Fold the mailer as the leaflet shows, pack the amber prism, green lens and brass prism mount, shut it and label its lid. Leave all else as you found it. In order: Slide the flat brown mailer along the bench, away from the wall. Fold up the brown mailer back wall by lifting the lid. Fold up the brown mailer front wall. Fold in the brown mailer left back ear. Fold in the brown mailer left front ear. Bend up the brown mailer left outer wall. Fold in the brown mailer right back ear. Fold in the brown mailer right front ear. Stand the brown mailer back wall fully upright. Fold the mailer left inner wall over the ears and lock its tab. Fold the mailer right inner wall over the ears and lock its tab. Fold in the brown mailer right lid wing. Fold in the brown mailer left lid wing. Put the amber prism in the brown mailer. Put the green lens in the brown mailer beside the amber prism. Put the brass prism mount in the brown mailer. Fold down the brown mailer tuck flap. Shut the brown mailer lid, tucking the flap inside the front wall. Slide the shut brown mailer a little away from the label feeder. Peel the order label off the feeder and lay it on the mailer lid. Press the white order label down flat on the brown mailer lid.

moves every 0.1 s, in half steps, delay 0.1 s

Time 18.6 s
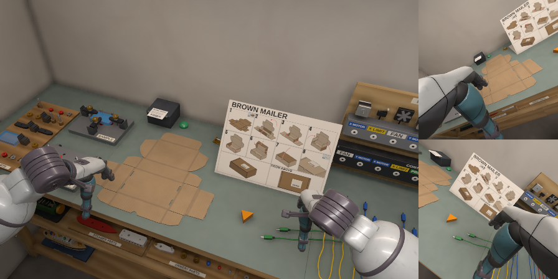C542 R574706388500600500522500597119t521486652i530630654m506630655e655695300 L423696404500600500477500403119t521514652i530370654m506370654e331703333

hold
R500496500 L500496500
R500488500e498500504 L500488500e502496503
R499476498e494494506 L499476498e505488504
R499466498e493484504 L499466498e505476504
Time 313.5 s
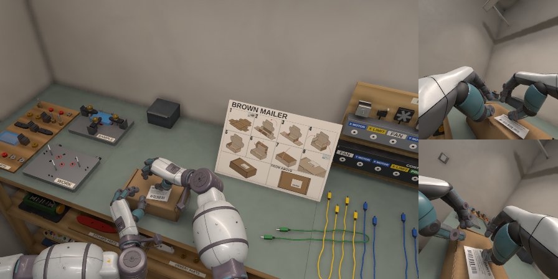C542 R455725443454583532433444549033t518530654i530583654m506583655e522705307 L446726425520538590573556460014t522459653i530425655m505424654e343712344

R506512506t495487501
R507512508t496488500
R506514510t497489500
R505514509t499491500
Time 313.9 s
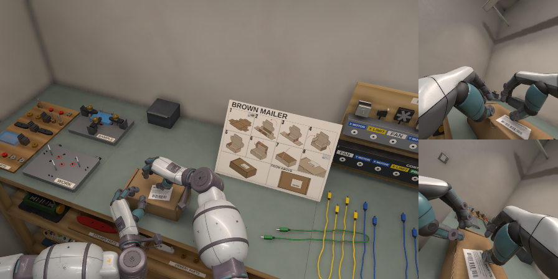C542 R456725444454583533433444549035t518528654i530583654m506583655e521705308 L446726425520538590573556460014t522459653i530425655m505424654e343712344

R504514507t499492501
Rt498493501
Rt498494501
Rt498495501
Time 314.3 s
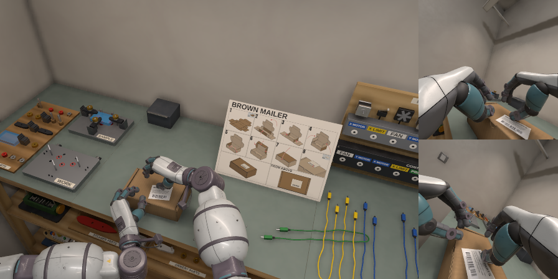C542 R456725445454583533433444549035t520528654i530583654m506583655e521704308 L446726425520538590573556460014t522459653i530425655m505424654e344712344

Rt498495500 L498500501t500504500i500496500m500496500
R500512504t498496500 L496494498t500507500i500492500m500493500
R499510503t498496500 L495488496t500510500i500489500m500490500
R499508503t498497500 L495488496t500511500i500489500m500489500
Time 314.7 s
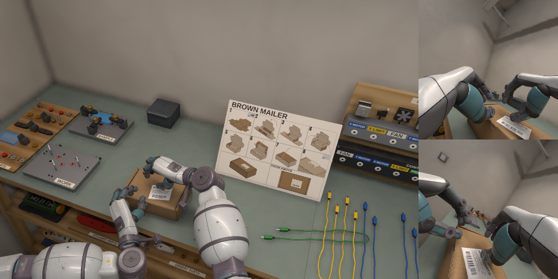C542 R456725445455583532433444549034t521529653i530583654m506583655e521704308 L445725424521538590573556460027t522466653i530418655m505418654e343712344

R499506503t498498500 L497492495498504504500t500512500i500489500m500489500
R499504503t498499500 L501496495492512514500t500512500i500489500m500489500
Rt498500501 L506500494487520521500t500512500i500489500m500489500e461468513
Rt499500501 L508502493486526524500t500509500i500491500m500491500e456464516
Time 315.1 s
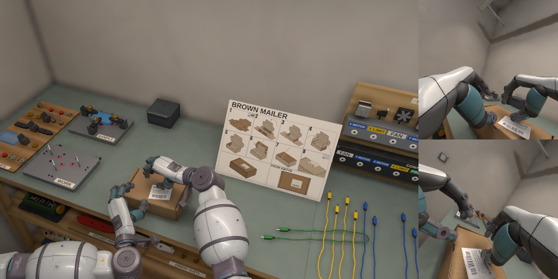C542 R456725445454583533433444549034t520529653i530583654m506583655e521704308 L446724423524545586564559452056t521480653i530404655m505404654e338709345

Rt499501500 L509504492486526524500i500495500e457464513
Rt500501500 L511508491486526524500
Rt500501500 L511502496486526524500
Rt501501500 L510506494484526525500
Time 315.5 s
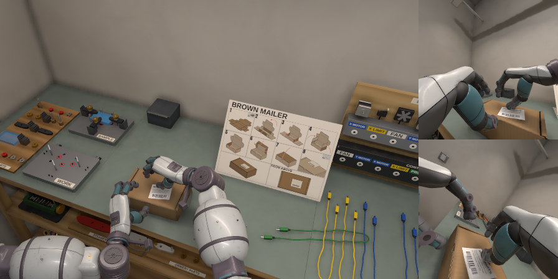C542 R457725445454583533433444549032t520531654i530583654m506583655e521704308 L448725421530557576543564436066t521485653i530399655m505398654e330702348

Rt501501500 L512504493484526525500
L511504491484528525500e470454515
Rt501501499 L512504493486528524500e472452516
Rt501502499 L512504493486526524500e477454513
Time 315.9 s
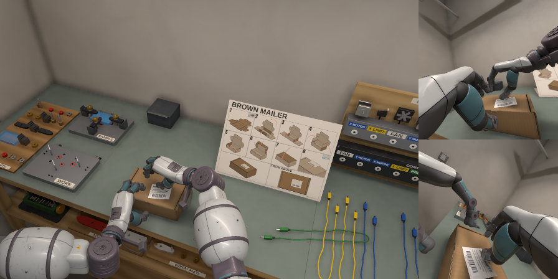C542 R457725445455583533433444549031t520532654i530583654m506583655e521704308 L451727418531570564517562424066t521485653i530399655m505398654e324693351

Rt502502499 L512504493486526524500e482456513
L512504493484526525500e486452515
Rt501501500 L513506495484526525500e488454516
L513504499485524522500e493452516
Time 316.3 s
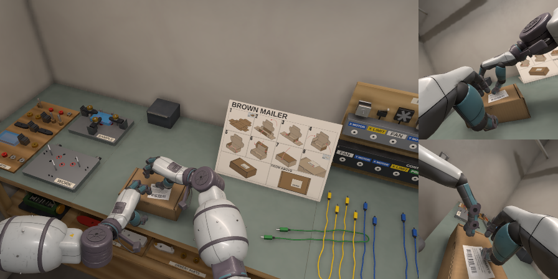C542 R456725445454583533433444549030t521533653i530583654m506583655e521705308 L453728417528581551491555417066t521485653i530399655m505398654e321683354

L513510502488520519500
L514514508
L515522514
L515526519
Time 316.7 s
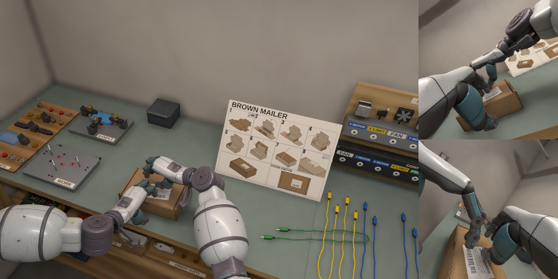C542 R456725445454583533433444549030t521533653i530583654m506583655e520705308 L456732418525586544479549416066t521485653i530399655m505398654e323680356

Rt501500501 L511522519
L505516509
L501510502
Rt500499500
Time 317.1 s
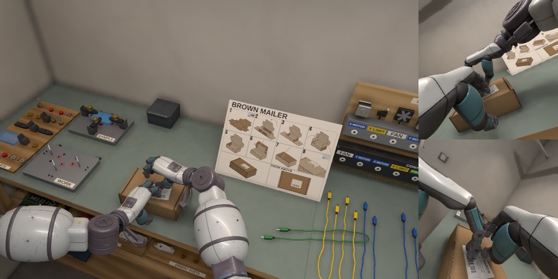C542 R456725445454583533433444549030t522533654i530583654m506583655e521705308 L458735420525586544479549415066t521485653i530399655m505398654e325682356

L500502500
hold
hold
hold
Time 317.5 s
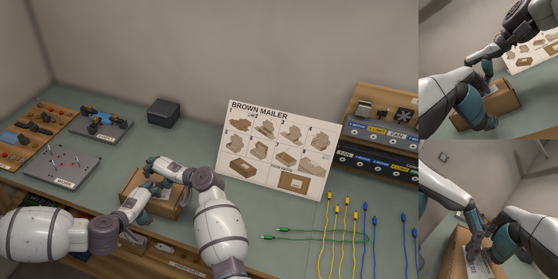C542 R456725445454583533433444549030t522533653i530583654m506583655e521705308 L458735420525586544480549416066t521485653i530399655m505398654e325682356

Rt500499500
L498498497
L497496495
Rt500498500
L499500498
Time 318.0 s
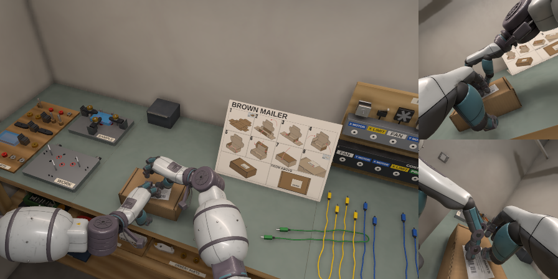C542 R456725445454583533433444549030t521533653i530583654m506583655e521705308 L457735419525586544480549416066t521485653i530399655m505398654e324682355

hold
hold
L501502502e501492502
L499504503
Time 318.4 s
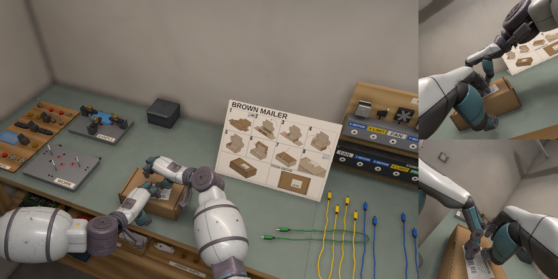C542 R456725445454583533433444549030t521533653i530583654m506583655e520704308 L457735419525586544480549415066t521485653i530399655m505398654e324682356

L499504503
L499506503
R500502500 L499502503
Lm501500500
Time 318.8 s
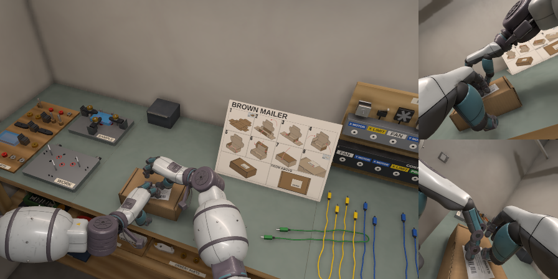C542 R456725445454583533433444548030t521533653i530583654m506583655e520704308 L457736420525586544480550416066t521485653i530399655m505398654e325681356

hold
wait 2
L501502502
R502502503t500498501 L500502504m500501501
R503502505 L498502508
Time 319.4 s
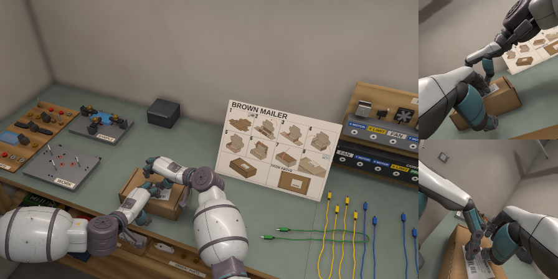C542 R456725445454583533433444549030t522533653i530583654m506583655e520704309 L457736420525586544480550416066t521485653i530399655m506398654e325682356

R502500508 L497502511
R503500510 L498502513
R503502510 L498502513m499501500
R503502510t498498500 L498502513
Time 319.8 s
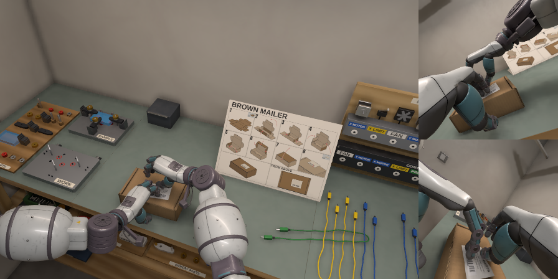C542 R457725447454583533433444549030t523533654i530583654m506583655e519704310 L456736423525586545479550416066t521485653i530399655m506399655e325681356

R503502510 L497502511
R505502509t497498500 L497502511
hold
Rt496497500 Lm500501499
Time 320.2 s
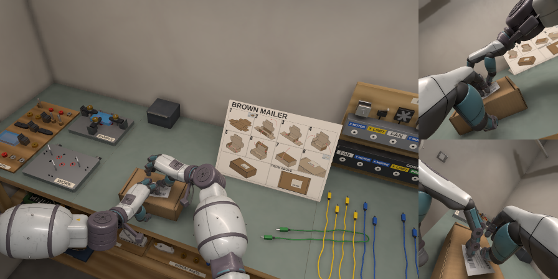C542 R458725448454583533433444549030t523533653i530583654m506583655e518703311 L456736424525586545479550416066t521485653i530399655m506399655e324681356

hold
hold
Rt496497500
hold
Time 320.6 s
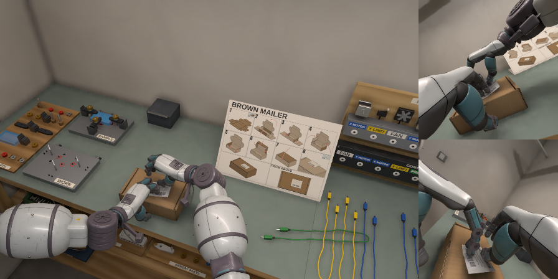C542 R458725448454583533433444549030t521533653i530583654m506583655e518703311 L456736424525586545480550416066t521485653i530399655m506399654e324681356

hold
hold
L501502502
R503502501t499497500
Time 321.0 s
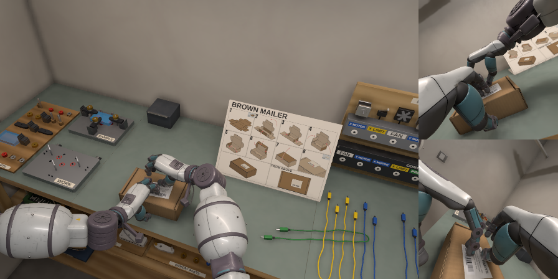C542 R458725448454583533433444549030t520533653i530583654m506583655e518703311 L456736424525586545480550416066t521485653i530399655m506399654e324681356

R506502499
R509502499t500497500 L499504503m500500501
R509502499
R508502498t500497501
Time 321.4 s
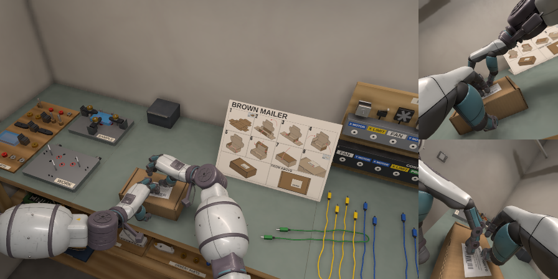C542 R459725448454583533433444549030t520533653i530583654m506583655e519703310 L456736425525586545480550416066t521485653i530399655m506399654e324681356

R506502499 L498504504
R504502500t501498501
hold
hold
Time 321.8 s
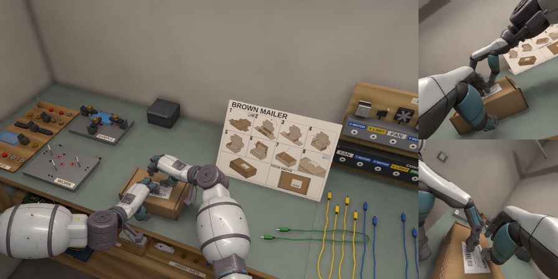C542 R460725447454583533433444549030t521533653i530583654m506583655e519703310 L456736425525586545479550416066t521485653i530399655m506399655e324681355

Rt501497501
L499502503
L498494501
L497484499e496484505
R498494501 L496476498
R498486501t501496500 L492474498
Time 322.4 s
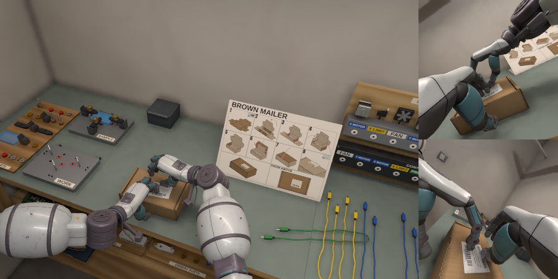C542 R460725447454583533433444549030t521533653i530583654m506583655e520703310 L455734425525586545480550416066t521485653i530399655m506399655e323679356

R500478500t500498500 L477470492
R500478496t500501500 L458464487
R495490475t500502500e526502481 L448462486e446472490
R491504457t500502500 L445460488e444468486
